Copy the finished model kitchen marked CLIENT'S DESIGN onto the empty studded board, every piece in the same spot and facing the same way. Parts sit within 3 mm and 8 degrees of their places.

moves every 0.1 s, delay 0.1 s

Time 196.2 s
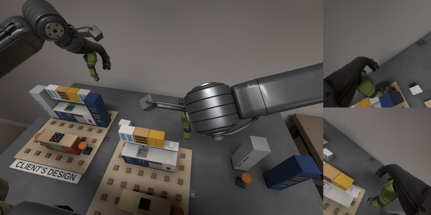C548 R523587307501600501521499598074t515503624i524591625m506591625r490540565l479539559e594525281 L450575361500600500478500402061t515491624i524414626m507415625r490460566l479461559e386552292 E512547

R552490502 L540525512501498500500e524505525
R553490502 L541525512
R553490502500501500500 L542525511501499500500
R552490502 L541526511500499500500
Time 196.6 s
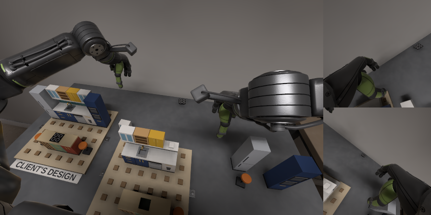C548 R546583308501600501520499598074t515503624i524591625m506591625r490540566l479539560e615528263 L468587366500600500480500402064t515493624i524414626m507414625r490460566l478461560e397555303 E512547

R552489502 L541526512
R552489502e524512452 L540525512501499500500
R551490502 L540526512501498501500
R551490502 L540526512
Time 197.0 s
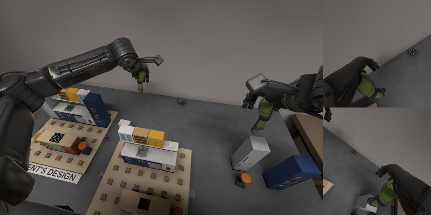C548 R568579309501600500521500598074t515503624i524591625m506591625r490540566l479539560e628534241 L486599371500600499482499402064t515493624i524414626m507414625r490460566l478461560e412561313 E512547

R552490502500500500500 L540526512501499500500
R551489502 L539526512e541510511
R551489502 L539526512501499500500
R550489502 L539525512
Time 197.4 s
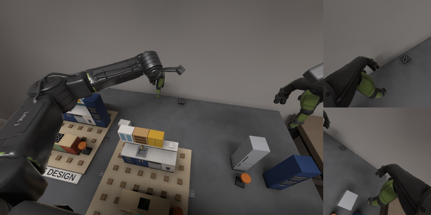C548 R591575311500600500521500598074t515503624i524591625m506591625r490540566l479539560e632541225 L504612376499600499483499401064t515493624i524414626m507414625r490460566l478461560e429566319 E512547

R549490502 L539525512501499499500
R542491502 L538525512
R531493501 L536524512501499500500
R518495500 L531520511
